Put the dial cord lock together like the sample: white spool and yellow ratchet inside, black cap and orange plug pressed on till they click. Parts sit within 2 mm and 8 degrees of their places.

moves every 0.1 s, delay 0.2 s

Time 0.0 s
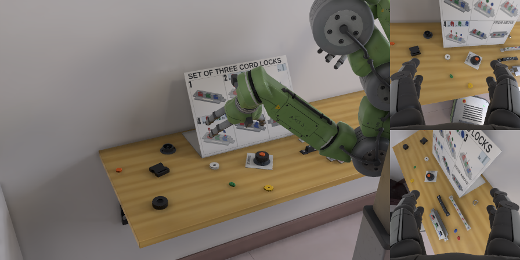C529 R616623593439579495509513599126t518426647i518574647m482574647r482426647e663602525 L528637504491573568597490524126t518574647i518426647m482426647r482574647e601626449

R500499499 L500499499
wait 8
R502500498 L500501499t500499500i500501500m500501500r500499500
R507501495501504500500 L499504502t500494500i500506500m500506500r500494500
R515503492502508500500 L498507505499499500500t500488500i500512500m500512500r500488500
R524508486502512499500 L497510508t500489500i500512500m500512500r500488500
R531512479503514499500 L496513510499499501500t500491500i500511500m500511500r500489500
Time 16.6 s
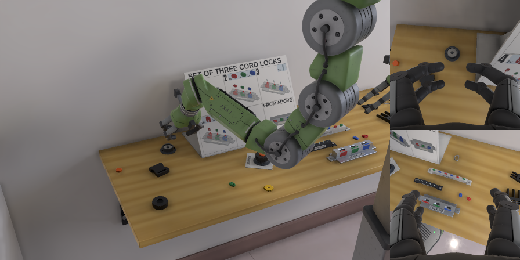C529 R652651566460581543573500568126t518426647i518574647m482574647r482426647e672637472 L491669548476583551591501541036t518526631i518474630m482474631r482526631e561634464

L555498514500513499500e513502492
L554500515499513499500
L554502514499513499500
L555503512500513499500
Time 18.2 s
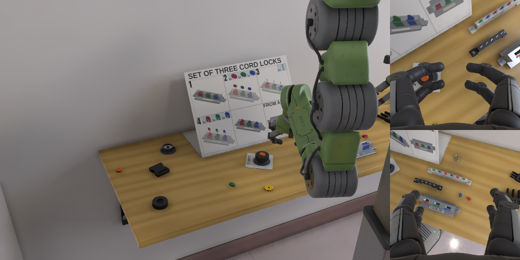C529 R653651566460581543573500568126t518426647i518574647m482574647r482426647e672637472 L581676539512584553597501477036t518526631i518474630m482474631r482526631e570631428

L524504477500504499500
L517503484
L509502491
L503501497500501500500
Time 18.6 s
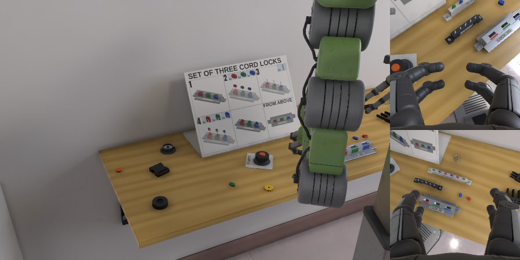C529 R653651566460581543573500568126t518426647i518574647m482574647r482426647e672637472 L594678528516584552595500470036t518526631i518474630m482474631r482526631e562628421

hold
hold
hold
L500499499
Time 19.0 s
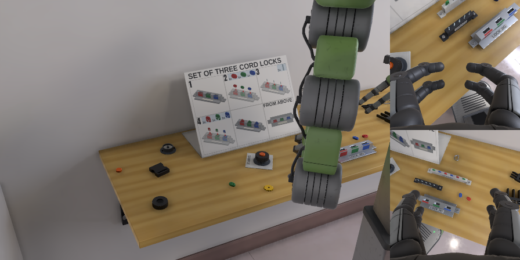C529 R653651566460581543573500568126t518426647i518574647m482574647r482426647e672637472 L595679527517584552595500469036t518526631i518474630m482474631r482526631e562628421

B501501504
B502504517
B504509535
B506514551
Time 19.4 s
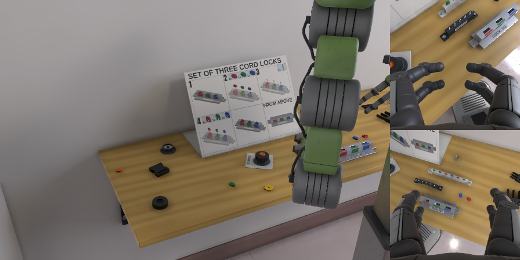C529 R650651567459581542572500570126t518426647i518574647m482574647r482426647e671637473 L593679526515584552596500471036t518526631i518474630m482474631r482526631e561628420

B508517561
B508518564
B507517562
B506514553
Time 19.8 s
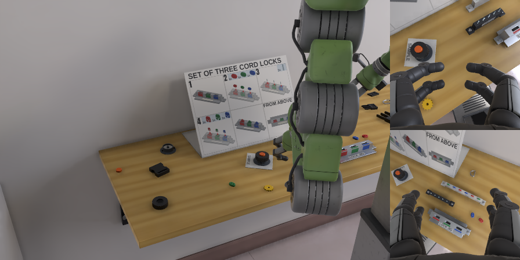C529 R619651572452581534559500581126t518426647i518574647m482574647r482426647e657637484 L571679523507584554599500488036t518526631i518474630m482474631r482526631e558628412

B504510540
B502505522
hold
hold
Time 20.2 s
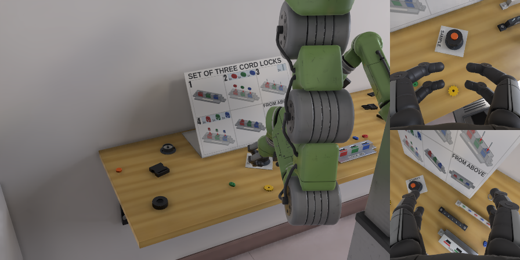C529 R597651573449581528548500588126t518426647i518574647m482574647r482426647e646637489 L555679517500584555600500500036t518526631i518474630m482474631r482526631e556628406

hold
hold
hold
hold
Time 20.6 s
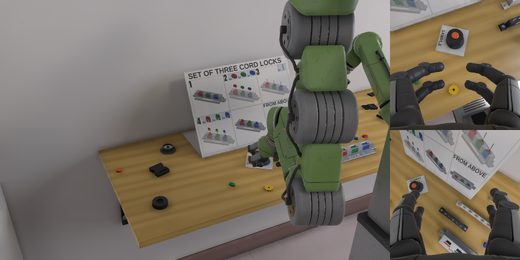C529 R599651573449581528548500588126t518426647i518574647m482574647r482426647e646637489 L556679518500584554600500500036t518526631i518474630m482474631r482526631e557628406

hold
hold
hold
L500505495500498500500
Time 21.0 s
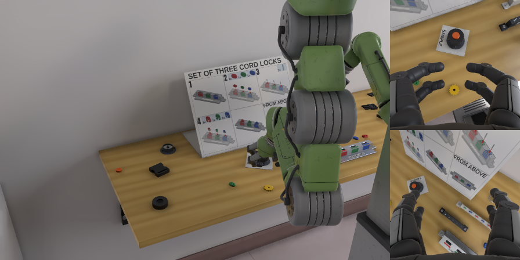C529 R598651573449581528548500588126t518426647i518574647m482574647r482426647e646637489 L556679518500584554600500500036t518526631i518474630m482474631r482526631e557628407

L500511491501495500500
L499516488501494500500
L499517487501493500500
L499514488501494500500
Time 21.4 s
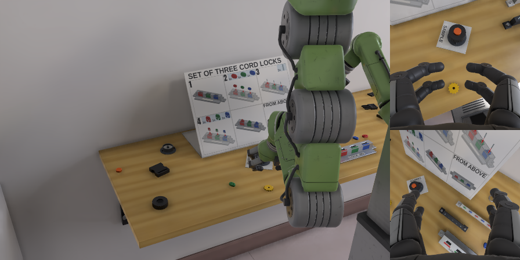C529 R598651573449581528548500588126t518426647i518574647m482574647r482426647e646637489 L555683515497584555600500506036t518526631i518474630m482474631r482526631e555627403

L500510492501496500500
L500505496
hold
L500500499
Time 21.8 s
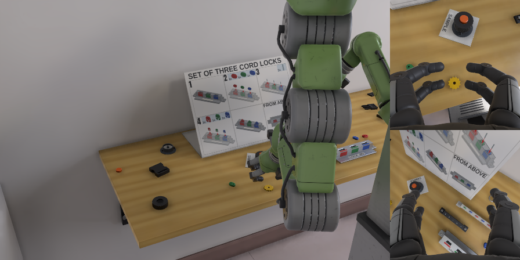C529 R598651573449581528548500588126t518426647i518574647m482574647r482426647e646637489 L555688511494583555599500512036t518526631i518474630m482474631r482526631e553626401

hold
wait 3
L500500499500499501500
hold
L500500499500500500500
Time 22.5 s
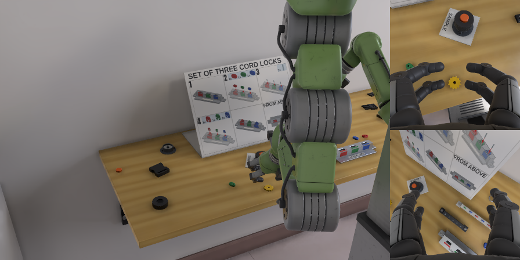C529 R598651573449581528548500588126t518426647i518574647m482574647r482426647e646637489 L555688511493583555599500513036t518526631i518474630m482474631r482526631e553626401

hold
hold
L501509500
L501518500
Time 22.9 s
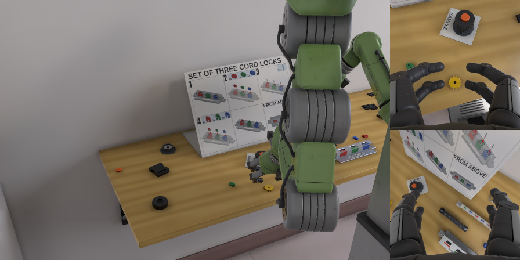C529 R598651573449581528548500588126t518426647i518574647m482574647r482426647e646637489 L555688511493583555599500513036t518526631i518474630m482474631r482526631e553626400

L500515500
L500508500
L500505499
L501504499t500498500i500502500m500503500r500497500
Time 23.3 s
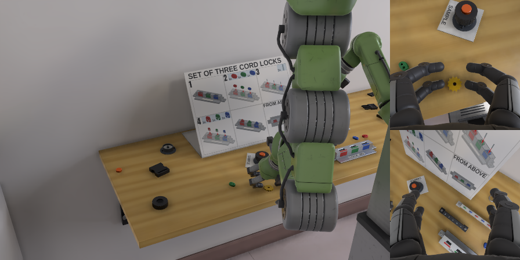C529 R598651573449581528548500588126t518426647i518574647m482574647r482426647e646637489 L555694512493583555599500513036t518526631i518474630m482474631r482526631e553627402

L501503499t500496500i500505500m500505500r500495500
L500502499t500496500m500505500r500495500
Lt500497500i500505500m500505500r500495500
Lt500498500i500505500m500505500r500495500
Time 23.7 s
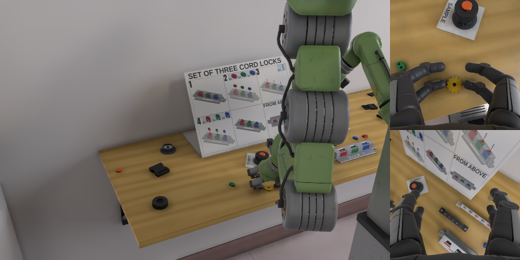C529 R598651573449581528548500588126t518426647i518574647m482574647r482426647e646637489 L555695512493583555599500513029t518522631i518478630m482477631r482523631e553627402

Lt500498500i500505500m500505500r500495500
Lt500497500i500505500m500505500r500495500
Lt500497500i500505500m500500501r500500501
Lt500496500i500505501m500500499r500500499
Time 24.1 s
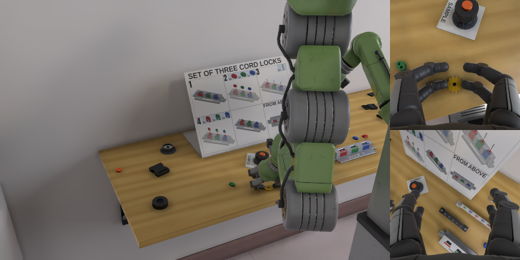C529 R598651573449581528548500588126t518426647i518574647m482574647r482426647e646637489 L555695511493583555599500513021t518520631i518483630m482479631r482520631e553627402

Lt500496500i500505501m500500499r500500499
Lt500496500i500505500
Lt500497500i500506500
Lt500497500i500506500m500499501r500500501
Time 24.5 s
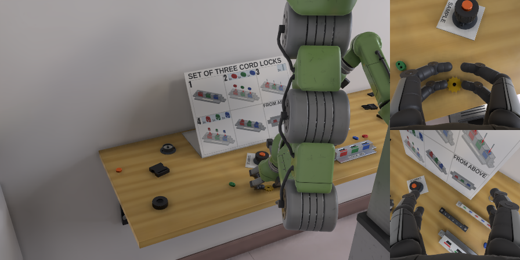C529 R598651573449581528548500588126t518426647i518574647m482574647r482426647e646637489 L555695512493583555599500513010t518515631i518489631m482479630r482520630e553627402

Lt500497500i500505500
Lt500497500
Lt500497500
Lt500497500
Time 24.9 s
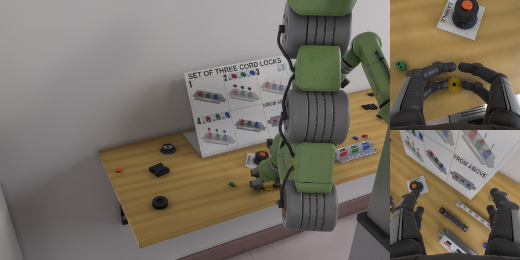C529 R598651573449581528548500588126t518426647i518574647m482574647r482426647e646637489 L555695512493583555599500513000t518511631i518495631m482479630r482520630e553627402

Lt500497500
Lt500496500
Lt500496499
Lt500496499
Lt500500498i500504497m500502499r500498499
Lt500500498i500505497m500503499r500497499
Lt500499498i500506497r500496499
hold
Li500504498
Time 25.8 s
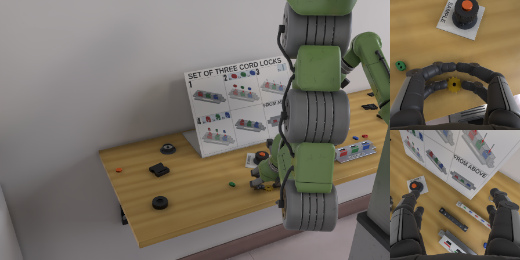C529 R598651573449581528548500588126t518426647i518574647m482574647r482426647e646637489 L555695512493583555599500513000t518508631i518496630m482479630r482520630e553627402

L500499499
L500496499
L500491499
L500486499r500497499
L500484500t500499499i500503498m500504499
L501482500
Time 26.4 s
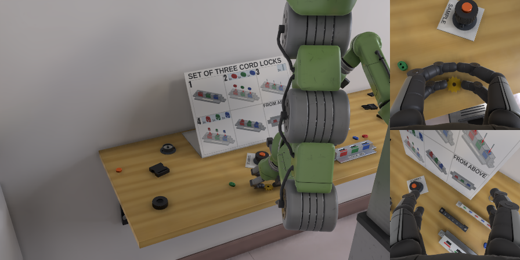C529 R598651573449581528548500588126t518426647i518574647m482574647r482426647e646637489 L555693511493583555599500513000t518508631i518496630m482479630r482519630e553626401

L501485499
L500492499
hold
hold
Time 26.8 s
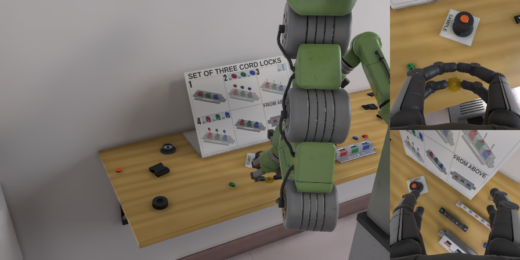C529 R598651573449581528548500588126t518426647i518574647m482574647r482426647e646637489 L555686511493583555599500513000t518509631i518496630m482479630r482519631e552626400

hold
hold
Li500502499
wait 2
L493496504500498500500t500499499
L482492509500496500500
L472489514500495500500
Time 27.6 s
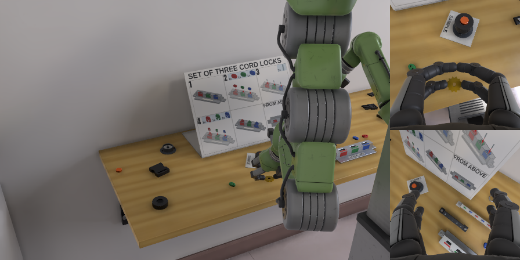C529 R598651573449581528548500588126t518426647i518574647m482574647r482426647e646637489 L555686511493583555599500513000t518509630i518496630m482479630r482519631e554626401

L464488517499493500500
L457488520499492500500
L453490519499492500500
L452491518499493500500
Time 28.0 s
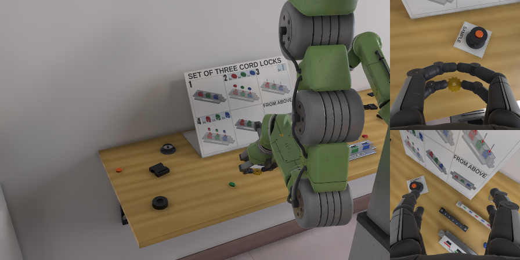C529 R598651573449581528548500588126t518426647i518574647m482574647r482426647e646637489 L541681518488583554598500522000t518509630i518496630m482479630r482519631e563630411

L451494517499494500500
L451496517499494501500
L451498517500495501500
L451499518500495500500
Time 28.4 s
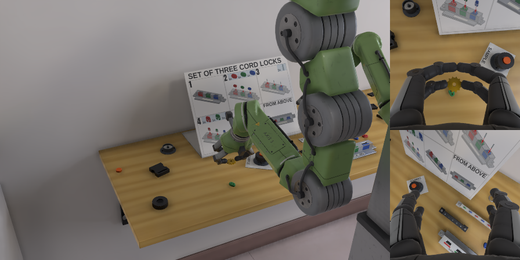C529 R598651573449581528548500588126t518426647i518574647m482574647r482426647e646637489 L520678526484584551595499531000t518509630i518496630m482479630r482519631e563634427

L452500519500495500500
L453502520499496501500
L454504522499496501500
L456505525500495500500
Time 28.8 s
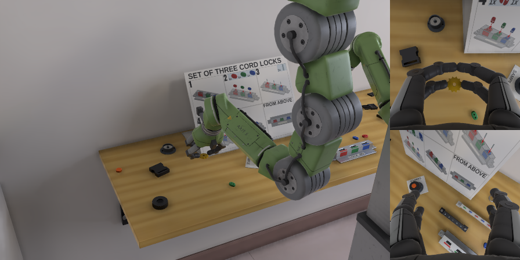C529 R598651573449581528548500588126t518426647i518574647m482574647r482426647e646637489 L498679535480584550593499538000t518509630i518496630m482479630r482519631e554635444

L458506529500495501500
L463509534501494501500
L470511538501493501500
L481513538501493501500
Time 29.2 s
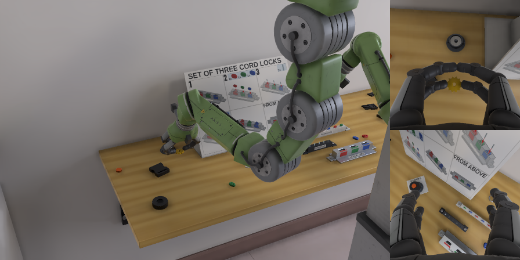C529 R598651573449581528548500588126t518426647i518574647m482574647r482426647e646637489 L479681547477585548590500544000t518509630i518496630m482479630r482519631e541632459

L491513536502493502500
L499513528502493502500
L505510521502495501500
L506506511501497501500
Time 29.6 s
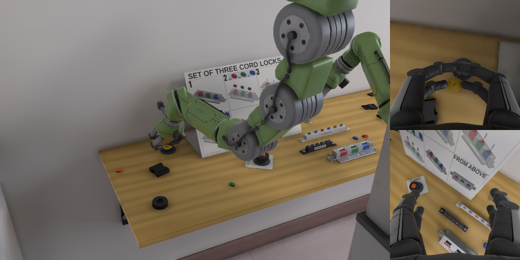C529 R598651573449581528548500588126t518426647i518574647m482574647r482426647e646637489 L470687562471584547585500553000t518509630i518496630m482479630r482519631e534627472

L504502504
hold
hold
hold
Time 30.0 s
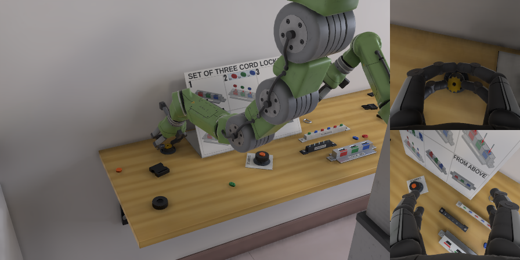C529 R598651573449581528548500588126t518426647i518574647m482574647r482426647e646637489 L472690567469583546583500556000t518509630i518496630m482479630r482519631e534627474

Lt500498499
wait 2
L500499503
L499499506
L499499505
L500500501
